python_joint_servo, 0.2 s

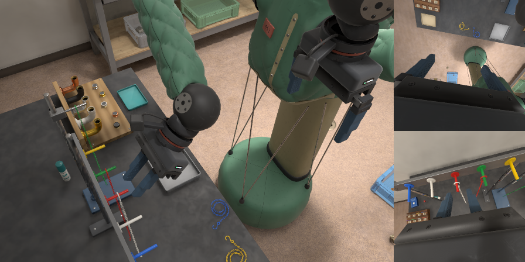R joints 120 -8 -105 83 -104 73 -87, 781 370 1220, 70 4 -71, 6 -100 0, 34. L joints 14 123 14 114 132 -100 28, 485 498 1422, 0 0 -100, 0 -100 0, 110. Torso joints 667. Camera 833 745 1827, -29 -56 -77, -89 46 1
right.servo_j([2.091, -0.142, -1.834, 1.449, -1.821, 1.278, -1.523])
right.gripper.move(0.034)
left.servo_j([0.250, 2.154, 0.241, 1.985, 2.304, -1.751, 0.484])
left.gripper.move(0.110)
torso.move(0.667)

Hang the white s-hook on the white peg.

right.servo_j([2.077, -0.151, -1.845, 1.413, -1.836, 1.259, -1.541])
